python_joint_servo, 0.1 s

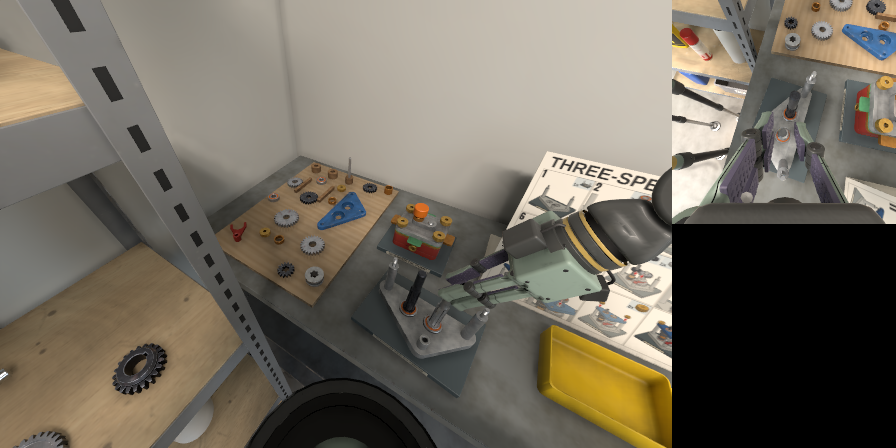R joints 112 85 -53 124 135 -102 -46, 453 -170 164, 17 50 -85, 95 -30 1, 25. Torso joints 619. Base. Head 3 44. Camera 238 4 492, 72 4 -69, 5 -100 0
arm.servo_j([1.951, 1.485, -0.926, 2.170, 2.356, -1.780, -0.796])
arm.gripper.move(0.025)
torso.move(0.619)
base.move(0.000, 0.000, 0.000)
head.move(0.054, 0.766)

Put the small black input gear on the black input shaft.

arm.servo_j([1.926, 1.544, -0.872, 2.127, 2.413, -1.789, -0.755])
